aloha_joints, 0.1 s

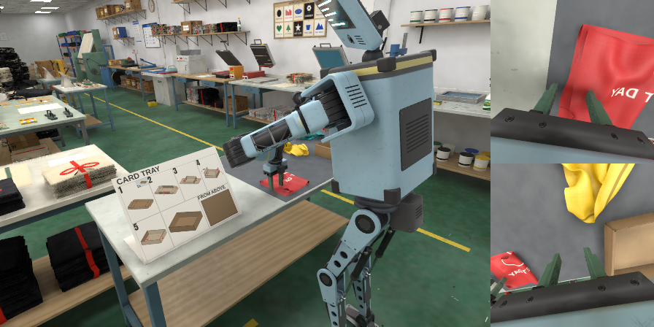R joints 83 32 -79 81 -98 96 48, 494 -198 949, -17 0 -99, 0 -100 0, 44. L joints 68 43 -90 114 59 -78 74, 345 165 826, 0 -4 -100, 0 -100 4, 54. Torso joints 505. Base. Camera -525 1045 1474, 72 -58 -40, -64 -76 -5
[1.186, 0.742, -1.576, 1.987, 1.033, -1.355, 1.298, 0.49, 1.452, 0.566, -1.371, 1.421, -1.705, 1.676, 0.833, 0.40, 0.505, 0.000, 0.000, 0.000]

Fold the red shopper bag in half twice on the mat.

[1.168, 0.736, -1.583, 1.965, 1.014, -1.335, 1.290, 0.49, 1.451, 0.565, -1.371, 1.421, -1.706, 1.676, 0.834, 0.40, 0.505, 0.000, 0.000, 0.000]
